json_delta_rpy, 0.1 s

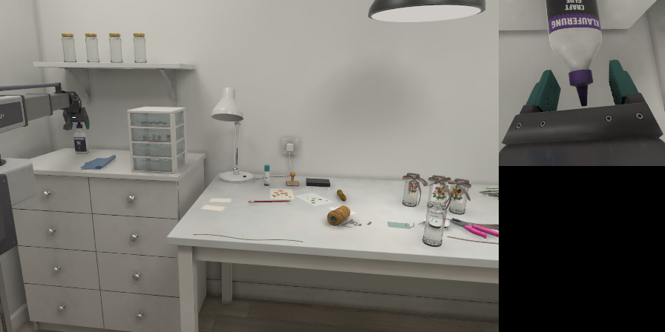R 969 309 146, 61 21 -77, -32 95 1, 70. Base. Camera -678 -802 397, 96 14 -25, 14 -99 1

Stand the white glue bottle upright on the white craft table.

{}
